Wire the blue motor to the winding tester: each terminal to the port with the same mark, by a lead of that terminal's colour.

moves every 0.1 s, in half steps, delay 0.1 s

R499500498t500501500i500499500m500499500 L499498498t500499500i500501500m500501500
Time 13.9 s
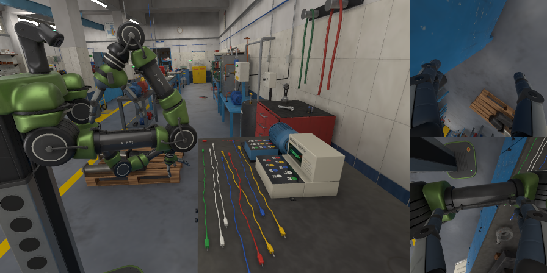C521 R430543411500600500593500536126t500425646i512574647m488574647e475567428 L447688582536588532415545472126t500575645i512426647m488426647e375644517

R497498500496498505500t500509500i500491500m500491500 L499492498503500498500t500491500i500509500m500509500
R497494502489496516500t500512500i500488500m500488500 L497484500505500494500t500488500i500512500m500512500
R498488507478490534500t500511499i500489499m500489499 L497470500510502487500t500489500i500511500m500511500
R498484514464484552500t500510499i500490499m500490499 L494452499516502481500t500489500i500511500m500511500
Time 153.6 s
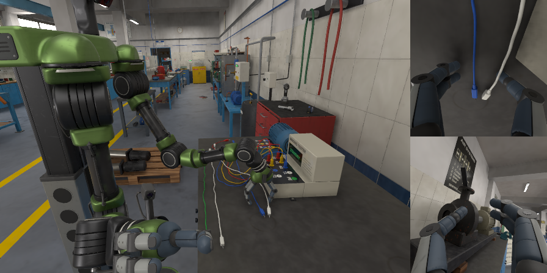C521 R491550292547442433412474460041t500471645i512528647m488528646e419623389 L552645435497600493600503502065t500542645i512459647m488459647e461609474

L514498499t500491500i500508500m500508500
L530498497t500488500i500512500m500512500
L544494492499502498500t500489500i500512500m500511500
L546492485497506500500t500495499i500505499m500505499
L536482471496512498500t500498500i500503500m500503500
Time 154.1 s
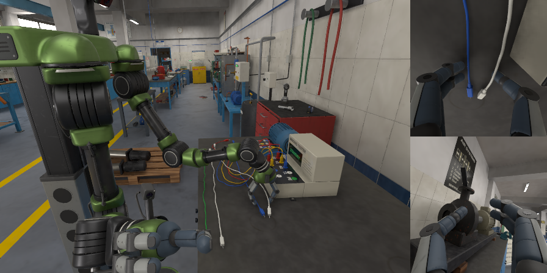C521 R491550292547442433412474460041t500471645i512528647m488528646e419623389 L557645434497600493600503502043t500530645i512470647m488470647e465605473

L520474457494518499500t500494499i500505499m500505499
L502474449493522500500t500486497i500511498m500511498
L492478446492522499500t500501500i500500501m500500501
L486486455494518499500i500497501m500497501
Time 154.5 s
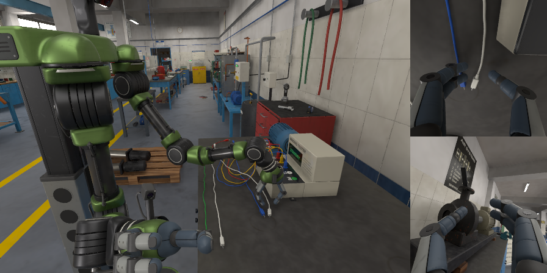C521 R491550292547442433412474460041t500471645i512528647m488528646e419623389 L561641427496599491600503492027t500521643i512477645m488477645e469602470

L490490467494512499500t500507502i500495501m500495501
L492494483t500503501
hold
hold
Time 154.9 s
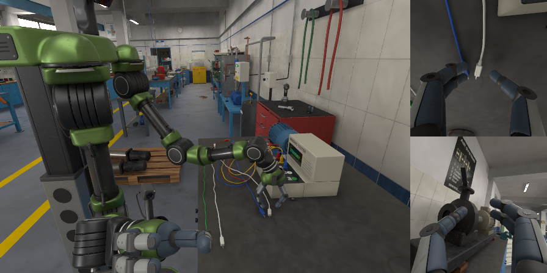C521 R491550292547442433412474460041t500471645i512528647m488528646e419623389 L559640422495599488599503485039t500529645i512472647m488472647e469602469

L498498501
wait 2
L502502509500510500500t500496500i500505500m500504500
L502506516500520500500t500489500i500511500m500511500
L504508522500530500500t500495499i500504499m500504499
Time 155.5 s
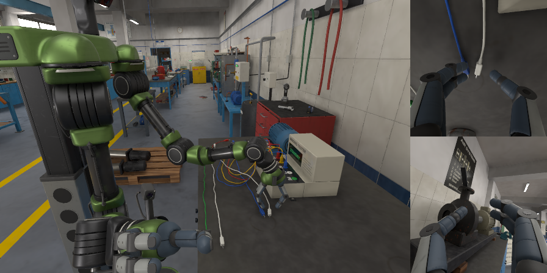C521 R491550292547442433412474460041t500471645i512528647m488528646e419623389 L560640422495599488598503483035t500527645i512475647m488474647e469601469

L505510524500530500500t500498500i500503500m500502500
L503514518499522498500t500499500i500501500m500501500
L502516509t500490497i500508498m500508498
L498518504t500498500i500503500m500503500
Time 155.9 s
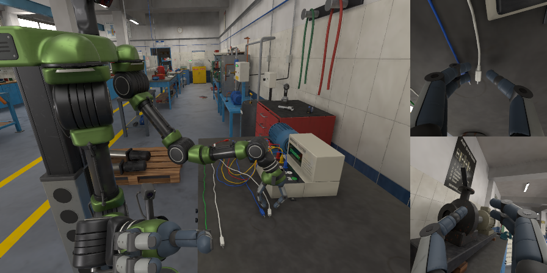C521 R491550292547442433412474460041t500471645i512528647m488528646e419623389 L560642425494599489595503469025t500521645i512480647m488479646e470602471

L497516500500502500500t500497499i500503499m500503499
L495512494t500491497i500508498m500507498
L494508485t500500501i500501500m500501500
L493504480t500494499i500505499m500505499
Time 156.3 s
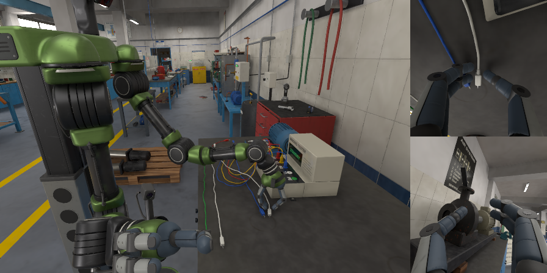C521 R491550292547442433412474460041t500471645i512528647m488528646e419623389 L560645424493599489595503467009t500513643i512487645m488486645e469602471

L490504480t500503502i500499501m500499501
L492502486t500495498i500504499m500504499
L494504492t500493497i500506498m500506498
Lt500495498i500504499m500504499
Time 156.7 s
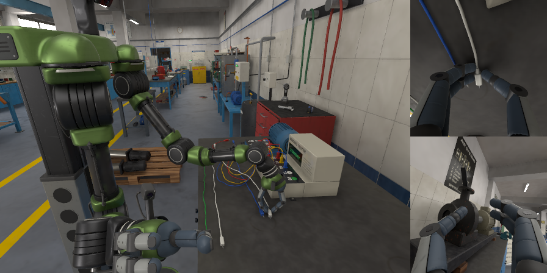C521 R491550292547442433412474460041t500471645i512528647m488528646e419623389 L559646421493599489595503467008t500512643i512488645m488487645e469602470

Lt500499500i500501500m500502500
Lt500500501i500500501m500500501
Lt500501501i500499501
Lm500500501
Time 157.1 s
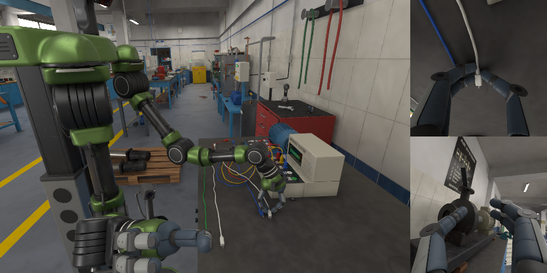C521 R491550292547442433412474460041t500471645i512528647m488528646e419623389 L559646421493599489595503467008t500513644i512489645m488487646e469602470

hold
Lt500499500i500500501m500501500
Lt500492497i500505498m500506497
Lt500485493i500511496m500512495
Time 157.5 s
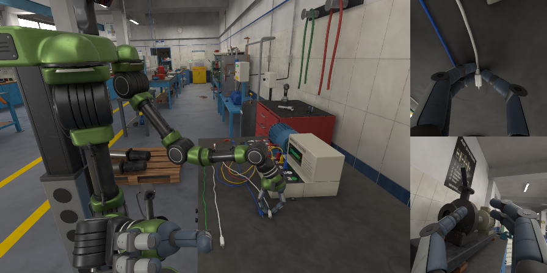C521 R491550292547442433412474460041t500471645i512528647m488528646e419623389 L559646421493599489595503467008t500513644i512489645m488487646e469602470

Lt500482491i500514494m500515494
Lt500484492
hold
hold
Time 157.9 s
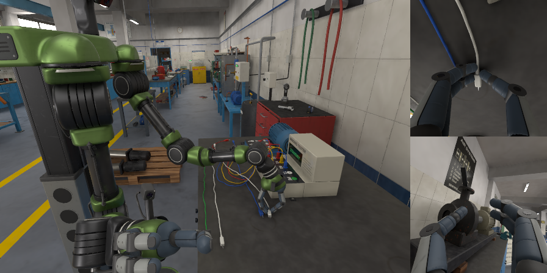C521 R491550292547442433412474460041t500471645i512528647m488528646e419623389 L559646421493599489595503467004t500510643i512490645m488487646e469602470

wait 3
L497500502t500487494i500511496m500513495
L497498502t500497499i500503499m500505498
Lt500507502i500493501m500496500
L497496502t500511503i500490502m500493501
Lt500511502i500489502m500492501
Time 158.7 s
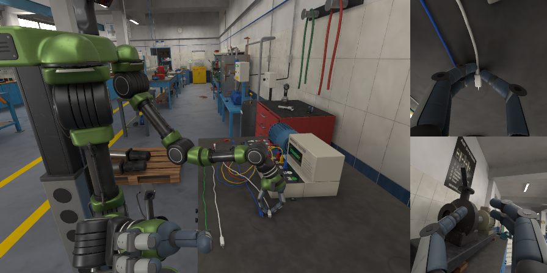C521 R491550292547442433412474460041t500471645i512528647m488528646e419623389 L559646421493599489595503467010t500514644i512487645m488486646e469602470

L497494500i500491501
L496496495500498500500t500505500i500494500m500498500
L496496488500496500500t500503500i500497500
L495498486500494500500t500499500i500501500
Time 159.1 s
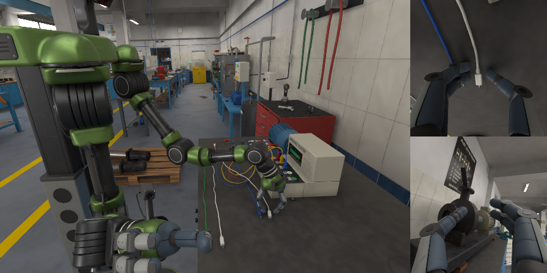C521 R491550292547442433412474460041t500471645i512528647m488528646e419623389 L559645420493599489595503468028t500524646i512477647m488479647e469602469

L495498486500492500500i500503500
Lt500498500
hold
Lt500499500
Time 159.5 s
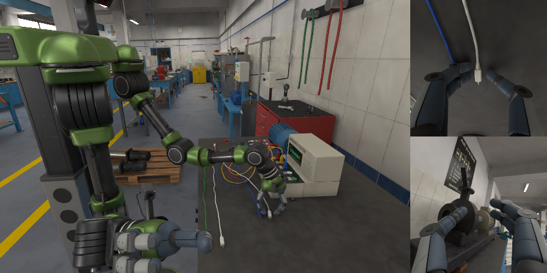C521 R491550292547442433412474460041t500471645i512528647m488528646e419623389 L559645418494599489596503471026t500522646i512479647m488480647e469601468

hold
hold
L497500502499496498500t500495500i500505500m500505500
L496502501499494498500
L494504502t500495500i500505500m500505500
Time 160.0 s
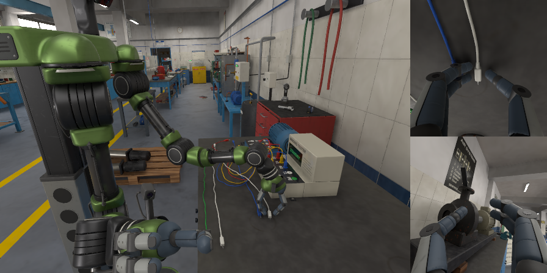C521 R491550292547442433412474460041t500471645i512528647m488528646e419623389 L559646418494599489596503473018t500518645i512483647m488483647e468602468

L497504502500496500500t500495500i500505500m500505500
Lt500495500i500505500m500505500
Lt500495500m500505500
Lt500500499i500499500m500502500
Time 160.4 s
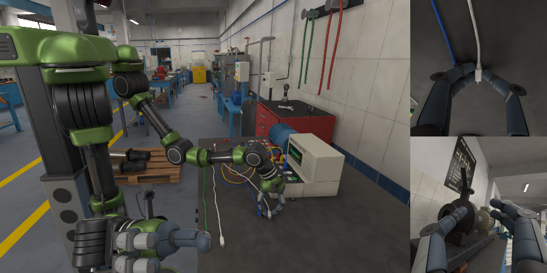C521 R491550292547442433412474460041t500471645i512528647m488528646e419623389 L558645418495599489597502475010t500514646i512486647m488487647e468602468

Lt500492497i500506498m500506498
Lt500485493i500512495m500512495
Lt500479489i500517493m500516492
Lt500481490
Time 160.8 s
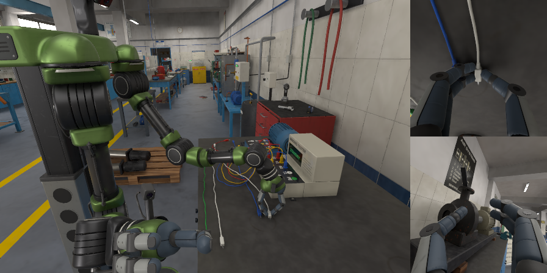C521 R491550292547442433412474460041t500471645i512528647m488528646e419623389 L558646418494599489597503475007t500511644i512486646m488488647e468602468

Lt500482491m500516492
hold
hold
L497490502500500487500
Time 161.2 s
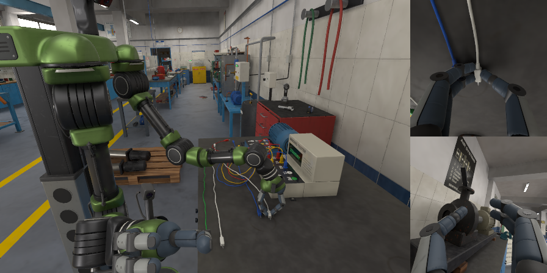C521 R491550292547442433412474460041t500471645i512528647m488528646e419623389 L558646418494599489597503475007t500511644i512486646m488488646e468602468

L495474504500500473500
L494446505502500449500t500485493i500515494m500514494
L494424509506498428500t500489495i500512496m500512495
L495410514512498416500t500487495i500513496
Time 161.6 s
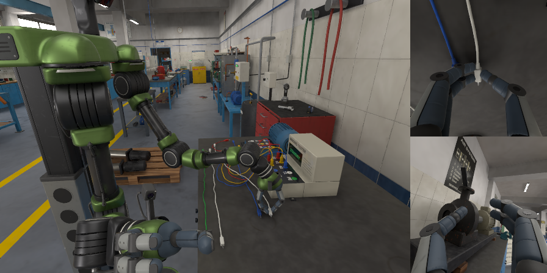C521 R491550292547442433412474460041t500471645i512528647m488528646e419623389 L559640419516598490595482475007t500512644i512487646m488488646e460608470

L498406521517498410500t500485493i500514494m500514494
L506406531523500408500t500483492i500516493m500515493
L513408540530502410500t500482491m500516493
L520414553538506411500i500516493
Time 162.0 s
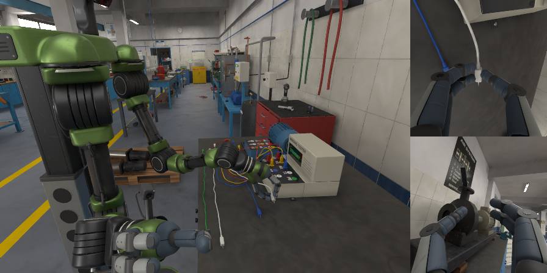C521 R491550292547442433412474460041t500471645i512528647m488528646e419623389 L561625423561579500576442471007t500512644i512487646m488488646e445616475

L522420563545508416500
L527430572555510424500
L531440577563510430500
L531456574565510443500
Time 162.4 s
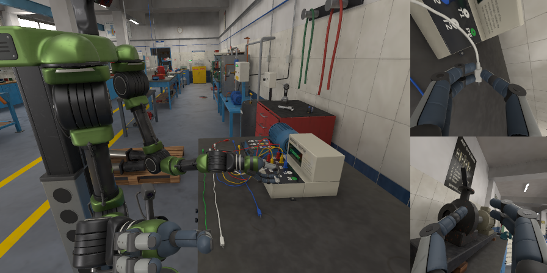C521 R491550292547442433412474460041t500471645i512528647m488528646e419623389 L566612434588545514545426450007t500512644i512487646m488488646e438619481

L533470570562510456500
L533480568562510466500t500485493i500514494m500514494
L541492574570510473500t500488495i500512495m500511495
L549504581580510480500
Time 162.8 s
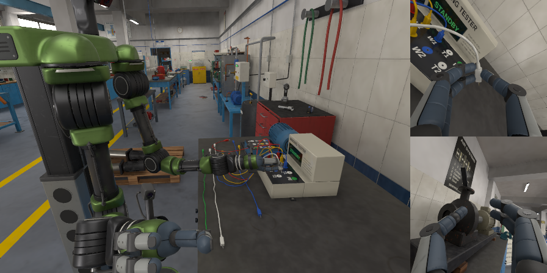C521 R491550292547442433412474460041t500471645i512528647m488528646e419623389 L572608445596518520527441424007t500512644i512487646m488488646e437620485

L553516580579510488500
L553524573572508499500t500488495
L549532566565506506500
L552538559561504512500
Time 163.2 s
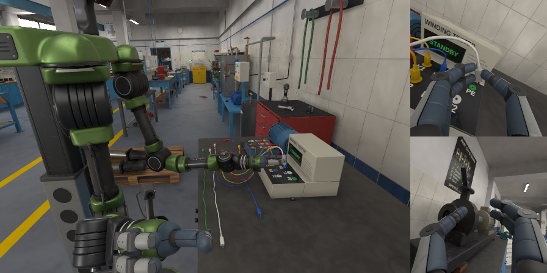C521 R491550292547442433412474460041t500471645i512528647m488528646e419623389 L581610457598506520520475405007t500512644i512487646m488488646e440619488

L555546554558504517500
L554548545549504518500
L542540533535504516500t500486494i500513495m500513495
L527530520521502512500t500484493i500515494m500514494
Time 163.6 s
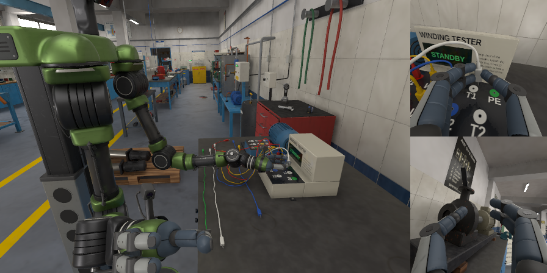C521 R491550292547442433412474460041t500471645i512528647m488528646e419623389 L588617463598508519519502402007t500512644i512487646m488488646e445618489

Lt500485494i500514494m500513494
Lt500488495i500512495m500511495
L500500503501500502500
hold
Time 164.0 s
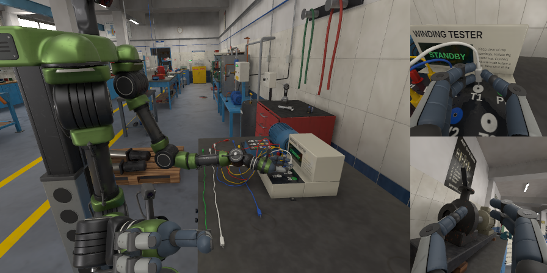C521 R491550292547442433412474460041t500471645i512528647m488528646e419623389 L591620465598510519518509402007t500512645i512487646m488489646e449617489

hold
hold
L498502501503500500500t500485493i500514494m500514494
L497506502t500484493i500515494
L497512502
